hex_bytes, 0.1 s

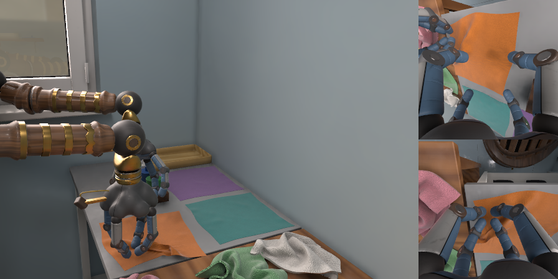R -176 524 772, 0 100 0, 31 0 95, 19, tips 0 -19 178, 20 0 178, 0 20 179, -20 0 178. L -183 478 966, 20 87 -45, -90 35 27, 113, tips 0 66 179, 66 0 179, 0 -66 179, -66 0 179. Base. Camera 1341, 1 30 96, 100 -3 0

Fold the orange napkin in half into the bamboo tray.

7FE80482C800800800E688008008008008008008008008008008008008008008008008008006BC800800800800800800800800800800800800800800800
